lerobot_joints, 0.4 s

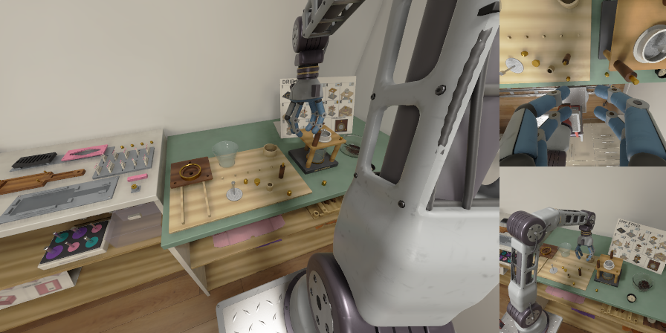R joints 18 16 102 -5 77 75, 720 -157 1031, -27 -1 -96, -1 -100 1, 36, tips 19 -26 146, 18 26 147, -18 25 146, -18 -26 147. Torso joints 336. Head -18 43. Camera 315 164 1313, 70 -23 -68, -31 -95 0
{"j1.pos": 17.8, "j2.pos": 15.8, "j3.pos": 102.0, "j4.pos": -5.4, "j5.pos": 76.8, "j6.pos": 74.6, "grip.pos": 29, "thumb_x.pos": 18.5, "thumb_y.pos": -26.2, "thumb_z.pos": 146.4, "index_x.pos": 18.4, "index_y.pos": 25.9, "index_z.pos": 146.6, "middle_x.pos": -18.4, "middle_y.pos": 25.4, "middle_z.pos": 146.1, "ring_x.pos": -18.4, "ring_y.pos": -25.8, "ring_z.pos": 146.8, "t1.pos": 335.8, "pan.pos": -18.1, "tilt.pos": 42.7}

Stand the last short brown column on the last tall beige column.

{"j1.pos": 13.0, "j2.pos": 18.0, "j3.pos": 110.6, "j4.pos": -3.8, "j5.pos": 66.2, "j6.pos": 79.4, "grip.pos": 29, "thumb_x.pos": 18.5, "thumb_y.pos": -26.4, "thumb_z.pos": 146.7, "index_x.pos": 18.4, "index_y.pos": 26.2, "index_z.pos": 146.9, "middle_x.pos": -18.4, "middle_y.pos": 25.7, "middle_z.pos": 146.2, "ring_x.pos": -18.4, "ring_y.pos": -25.8, "ring_z.pos": 146.0, "t1.pos": 335.8, "pan.pos": -18.3, "tilt.pos": 42.6}
